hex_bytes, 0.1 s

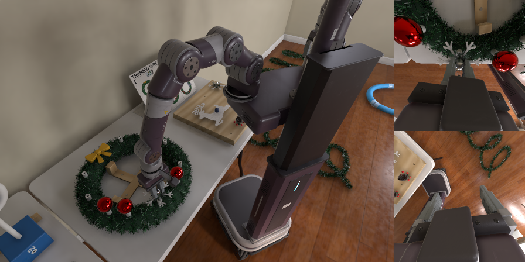R 639 586 1220, 0 100 0, 92 0 40, 94. L -140 742 453, 1 100 0, 70 -1 72, 20. Base. Camera 1652, 0 70 72, 100 0 0

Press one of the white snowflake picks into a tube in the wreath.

8048058038008008000007F37F6806800800800FFF800800800
